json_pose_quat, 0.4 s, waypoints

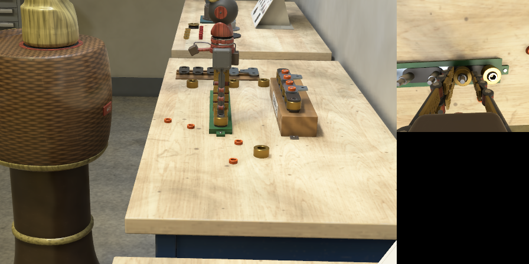R 537 29 48, 0 0 -100, 21 -98 0, 38. Base. Camera 891 -1743 623, -22 92 -34, 97 23 1
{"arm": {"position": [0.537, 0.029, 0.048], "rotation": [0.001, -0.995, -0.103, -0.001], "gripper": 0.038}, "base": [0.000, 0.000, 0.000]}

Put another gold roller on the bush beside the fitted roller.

{"arm": {"position": [0.537, 0.030, 0.047], "rotation": [0.002, -0.995, -0.103, 0.000], "gripper": 0.048}, "base": [0.000, 0.001, 0.000]}
